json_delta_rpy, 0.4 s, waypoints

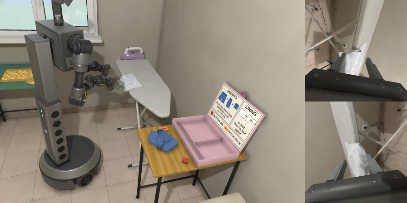R 442 -196 109, 88 -25 -41, -40 11 -91, 60. L 557 36 109, 81 -42 -41, 36 -19 91, 60. Base. Camera -648 -1543 1049, 64 56 -53, 70 -71 9

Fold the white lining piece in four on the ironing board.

{"right": {"position": {"x": 0.2, "y": 0.5, "z": 87.1}}, "left": {"position": {"x": 0.3, "y": -0.1, "z": 86.3}}}
